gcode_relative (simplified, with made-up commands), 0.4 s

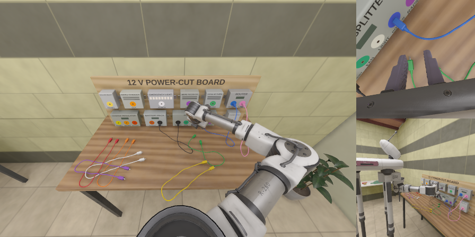R 802 -106 917, 42 -29 -86, -58 -82 -1, 27. Base. Camera 255 5 1442, 76 4 -65, 6 -100 0

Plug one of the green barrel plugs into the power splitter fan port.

G91 G1 X-7.4 Y35.9 Z-29.9 A0.1 B-0.1 C-2.3 S27.3
